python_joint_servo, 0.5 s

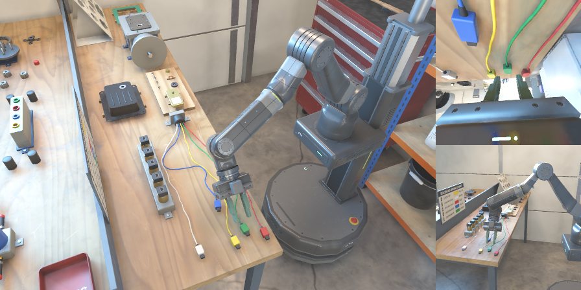R joints -11 52 62 50 64 81, 659 231 49, 2 70 -71, -100 3 0, 32. Torso joints 403. Base. Camera 993 684 932, -33 -61 -72, -88 47 1
arm.servo_j([-0.194, 0.907, 1.088, 0.869, 1.118, 1.411])
arm.gripper.move(0.032)
torso.move(0.403)
base.move(0.000, 0.000, 0.000)

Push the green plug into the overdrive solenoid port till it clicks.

arm.servo_j([-0.225, 0.958, 1.081, 0.891, 1.068, 1.391])
